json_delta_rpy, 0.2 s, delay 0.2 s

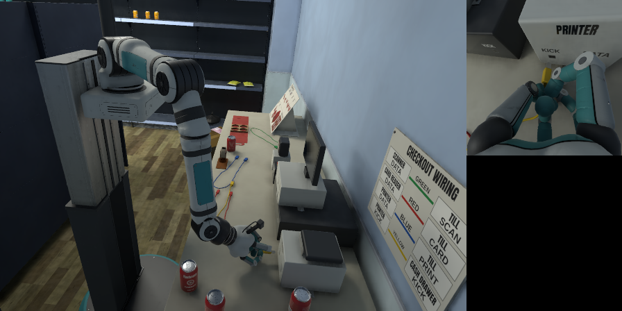R 580 -235 41, 71 33 -63, -40 -55 -73, 23, tips 0 23 113, 19 -10 106, 6 8 134, 15 -20 79, -7 -3 135. Base. Camera 507 -940 760, -5 88 -46, 99 9 5

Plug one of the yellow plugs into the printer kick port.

{"arm": {"position": {"x": 0.5, "y": 1.1, "z": -0.1}}}
